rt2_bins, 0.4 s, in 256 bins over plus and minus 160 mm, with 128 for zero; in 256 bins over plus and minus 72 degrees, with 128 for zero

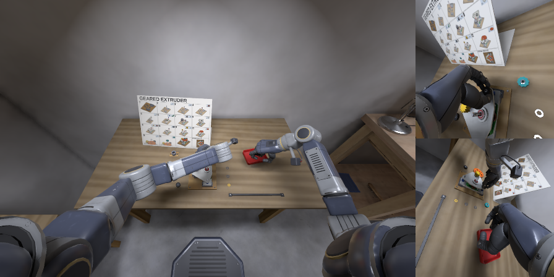R 481 -251 127, 0 1 -100, 33 94 1, 11, tips 17 28 106, 17 66 108, 7 44 74, -10 40 66, -22 39 60. L 525 2 69, 1 -1 -100, -79 -62 0, 16, tips 15 -30 124, 24 -61 125, 5 -60 125, -10 -42 56, -22 -42 51. Base. Head 0 50. Camera 111 -1 733, 64 0 -77, 0 -100 0

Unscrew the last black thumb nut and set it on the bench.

0 128 128 128 128 128 128 225 128 128 128 128 128 128 128 128 128 128 128 128 128 128 128 129 128 128 128 129 200 252 128 128 128 128 128 128 128 128 128 128 128 128 128 128 128 128 128 128 128 128
